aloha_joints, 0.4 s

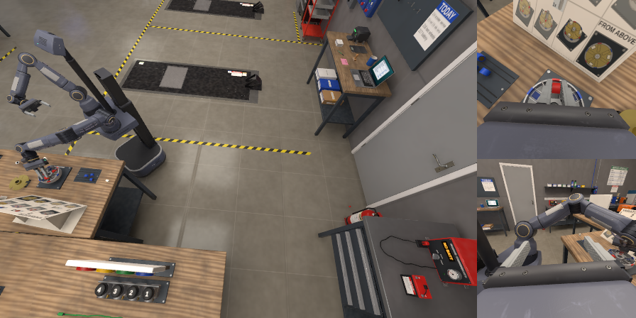R joints 25 18 26 109 54 88 54, 344 -58 1185, -31 95 -7, 94 32 9, 110. L joints 17 56 47 76 77 -91 109, 636 299 997, 30 65 -70, 91 -42 0, 17. Torso joints 524. Base. Camera 207 1654 2279, -41 -27 -87, -63 77 6
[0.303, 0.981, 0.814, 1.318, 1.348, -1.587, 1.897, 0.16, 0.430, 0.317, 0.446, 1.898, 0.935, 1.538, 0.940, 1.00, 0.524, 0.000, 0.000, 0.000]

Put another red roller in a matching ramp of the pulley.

[0.309, 0.988, 0.810, 1.326, 1.344, -1.577, 1.907, 0.11, 0.430, 0.318, 0.446, 1.897, 0.934, 1.538, 0.940, 1.00, 0.524, 0.000, 0.000, 0.000]
